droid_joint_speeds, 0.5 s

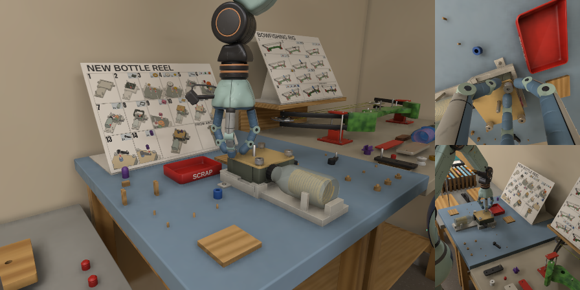R joints -29 31 107 -3 38 80, 422 233 76, 0 1 -100, 65 -76 0, 26, tips 0 -21 146, 18 11 147, -19 10 147. Torso joints 319. Base. Camera -22 610 243, 77 -58 -26, -60 -80 -1

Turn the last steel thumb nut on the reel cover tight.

[0.00, 0.00, 0.00, 0.00, 0.00, 0.00, 1.00, 0.000, 0.017, 0.002, -0.013, -0.009, 0.000, 0.016, -0.008, 0.000, 0.000, 0.000, 0.000, 0.000]
